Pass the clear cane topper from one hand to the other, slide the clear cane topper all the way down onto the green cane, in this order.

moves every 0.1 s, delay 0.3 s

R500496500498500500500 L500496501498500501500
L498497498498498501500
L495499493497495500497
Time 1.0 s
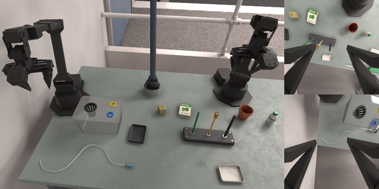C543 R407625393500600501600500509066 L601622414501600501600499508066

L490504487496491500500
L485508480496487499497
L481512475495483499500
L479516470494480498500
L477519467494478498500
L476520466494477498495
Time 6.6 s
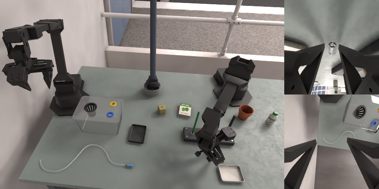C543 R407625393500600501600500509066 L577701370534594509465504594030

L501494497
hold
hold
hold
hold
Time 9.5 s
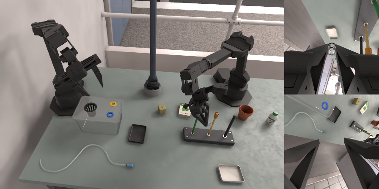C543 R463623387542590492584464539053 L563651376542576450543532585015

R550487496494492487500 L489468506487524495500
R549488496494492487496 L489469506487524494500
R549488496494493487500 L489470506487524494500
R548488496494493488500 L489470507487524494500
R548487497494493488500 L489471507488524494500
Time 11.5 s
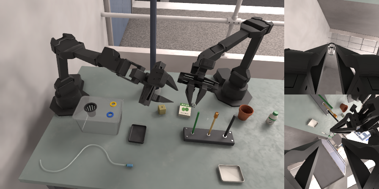C543 R533622381582557501540442571043 L544631384467531411594513469015

hold
hold
R507487502499499496488
R511490501501500495500
R516494501502500495500
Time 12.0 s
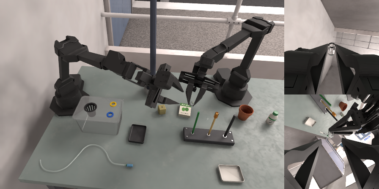C543 R537623381583555501538441571043 L543630384460529413592509461015

R520496502502500495500
R523498503
R525498504
R523498504
R520496504
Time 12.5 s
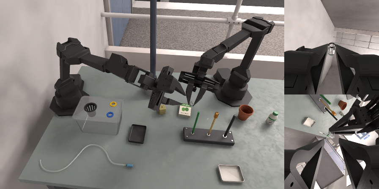C543 R541625380584554502538439570031 L543630384460529413592508461015

R515494503
R511491503
R508488503
hold
hold
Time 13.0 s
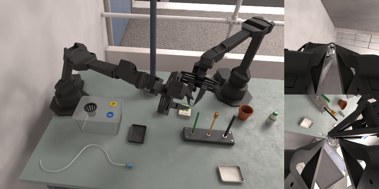C543 R548630381584554503537438569031 L543630384460529413592508461015

hold
R498476502497500496500
R495469502497501495469
R494468502
R494467502
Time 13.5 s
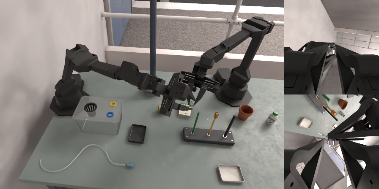C543 R550631381584554503537438569031 L543630384460529413592508461015

hold
hold
hold
L504486500498500502518
hold
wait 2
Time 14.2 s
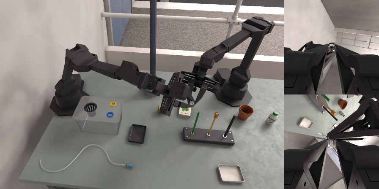C543 R550630381584554503537438569015 L543630384460529413592508461015

hold
hold
R494471503496500495500 L505485505
R493473507493498496500 L508484512
R494477511489497497500 L514482523
R497482514485495498500 L520479535499501502500
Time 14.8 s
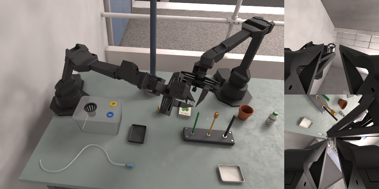C543 R550630381584554503537438569015 L543630384460529413592508461033

R505490517482494499500 L530477541
R512500520479492500500 L541478542
R517506521477492501500 L550480539
R519507521476492501500 L555483534
R521508521476492501500 L554485528
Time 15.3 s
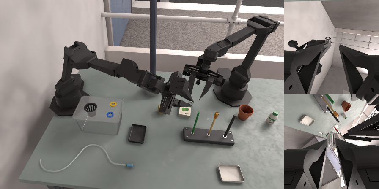C543 R549632383583555500534449579015 L550627394460530413592508461033

R522511520476491501500 L550488521
R523514519477492501500 L542490515
R522515517479493501500 L533492509499499501500
R520514516482494501500 L523493506
R516512514485495500500
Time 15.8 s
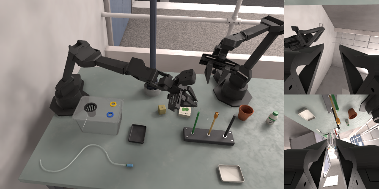C543 R557639390582557492526477594015 L569623406460529413591509460033

R512509512489496499500
R508505510
R505502508
R503499506
R503497505
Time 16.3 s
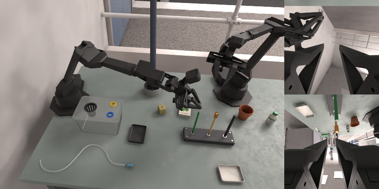C543 R563648395581557486519496598015 L575622408460529413592509461033

hold
hold
hold
hold
R503492506
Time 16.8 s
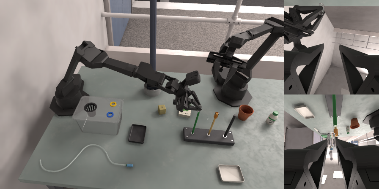C543 R564651396581557485519498598015 L575623408460529413592509461033

R504495507499500498500
R505496509
R506496509500500498500
R505495508
R505494506
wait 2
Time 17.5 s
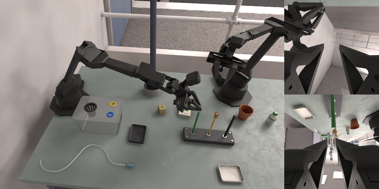C543 R565652397581557485520498598015 L575623408460529413592509461033

hold
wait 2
R504486503
R505483503499500496500
hold
R505484504
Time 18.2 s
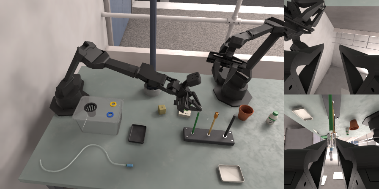C543 R565654398581557485519498598015 L575623408460529413592509461033

R504487504499499497500
R503489504
R501489504
R500486503499499497500
R500484503498500496500
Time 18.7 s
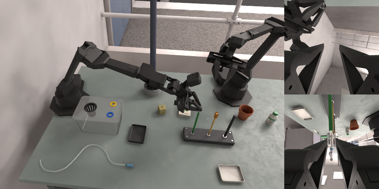C543 R566654398581557485520498598015 L575623408460529413592509461033

R499481502498500495500
R500482502
R500483503
R500485503499499497500
R500487503
